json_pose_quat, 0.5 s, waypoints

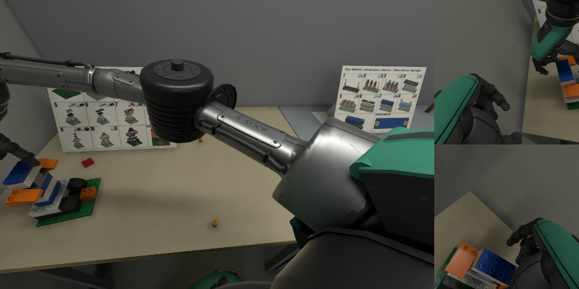R 552 190 172, -4 -13 -99, 35 93 -13, 47, tips 15 5 124, 15 91 126, 6 44 74, -10 40 66, -21 39 60. L 435 308 297, -1 -1 -100, -100 -8 1, 21, tips 15 -21 124, 15 -72 125, 7 -43 74, -10 -40 66, -22 -39 60. Base. Head -34 40. Camera 108 -48 488, 57 -43 -69, -56 -82 5
{"right": {"position": [0.552, 0.190, 0.172], "rotation": [0.008, -0.180, -0.981, 0.066], "gripper": 0.047, "thumb": [0.015, 0.005, 0.124], "index": [0.015, 0.091, 0.126], "middle": [0.006, 0.044, 0.074], "ring": [-0.010, 0.040, 0.066], "little": [-0.021, 0.039, 0.060]}, "left": {"position": [0.435, 0.308, 0.297], "rotation": [0.005, 0.735, -0.678, -0.001], "gripper": 0.021, "thumb": [0.015, -0.021, 0.124], "index": [0.015, -0.072, 0.125], "middle": [0.007, -0.043, 0.074], "ring": [-0.010, -0.040, 0.066], "little": [-0.022, -0.039, 0.060]}, "base": [0.000, 0.000, 0.000], "head": [-0.601, 0.697]}

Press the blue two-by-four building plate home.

{"right": {"position": [0.552, 0.190, 0.180], "rotation": [0.008, -0.324, -0.945, 0.041], "gripper": 0.020, "thumb": [0.015, 0.022, 0.124], "index": [0.015, 0.071, 0.126], "little": [-0.021, 0.039, 0.059]}, "left": {"thumb": [0.015, -0.022, 0.124], "middle": [0.007, -0.043, 0.075], "ring": [-0.010, -0.040, 0.065], "little": [-0.021, -0.039, 0.060]}, "head": [-0.599, 0.697]}
